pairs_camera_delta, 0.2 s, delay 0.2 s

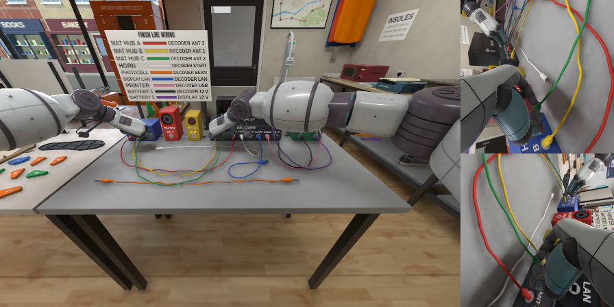R -35 -82 757, 11 27 96, -99 9 9, 0, tips 24 43 133, 27 72 136, 9 56 78. L -423 -80 754, -10 27 96, -99 -9 -8, 0, tips 24 -45 133, 27 -73 136, 9 -56 78. Base. Head 0 33. Camera 397, 0 -84 -55

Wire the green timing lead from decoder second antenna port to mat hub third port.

R: position x=+4 y=+10 z=+25 rotation rx=+0.5 ry=+0.0 rz=+0.0 thumb thumb_x=+1 thumb_y=+6 thumb_z=-3 index index_x=+1 index_y=-7 index_z=-4 middle middle_x=+0 middle_y=+0 middle_z=+0 | L: position x=-6 y=+9 z=+24 rotation rx=+0.4 ry=+0.1 rz=-0.1 thumb thumb_x=+1 thumb_y=-6 thumb_z=-3 index index_x=+1 index_y=+6 index_z=-3 middle middle_x=+0 middle_y=+0 middle_z=+0 | base forward=+0 left=+0 turn_left=+0.0
